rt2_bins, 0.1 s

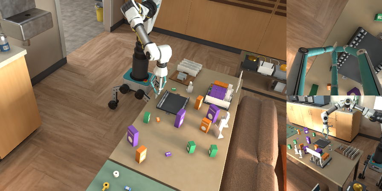R 433 -718 846, 0 0 -100, 100 2 0, 0, tips 0 -8 199, 4 4 199, -4 4 199. Base. Camera 783 -1876 1781, -28 73 -63, 91 42 8

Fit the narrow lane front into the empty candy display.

0 130 128 134 128 128 128 243 128 128 128 128 128 128 128 128 128 128 128 128
